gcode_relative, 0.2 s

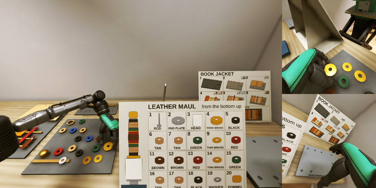R 379 -425 251, 0 0 -100, 97 -26 0, 96, tips 15 -12 123, 21 106 124, 4 106 125, -13 107 122, -28 104 102. L 462 183 28, -45 14 -88, 29 96 0, 29, tips 15 -16 124, 15 -77 125, 6 -44 74, -10 -40 66, -21 -39 59. Base. Camera 158 6 465, 87 6 -49, 7 -100 -1

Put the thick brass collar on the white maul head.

T2 G91 G1 X0.0 Y0.1 Z-2.9 A0.0 B0.0 C0.0 S32.8
